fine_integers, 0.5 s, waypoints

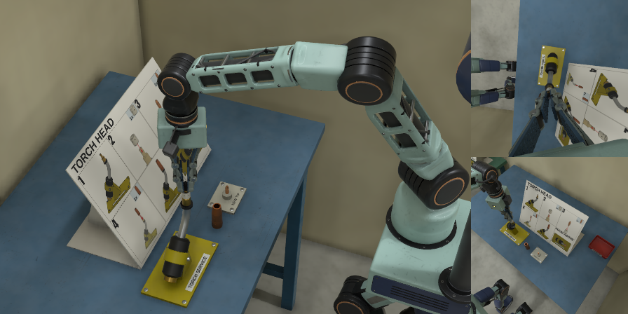R 511 156 1035, 0 0 -100, 91 42 0, 7. Camera -19 1188 2217, 27 -67 -69, -93 -38 0
51091,15648,103526,16903,26468,-9,716

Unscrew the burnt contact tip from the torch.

51089,15649,103526,339,31400,134,36
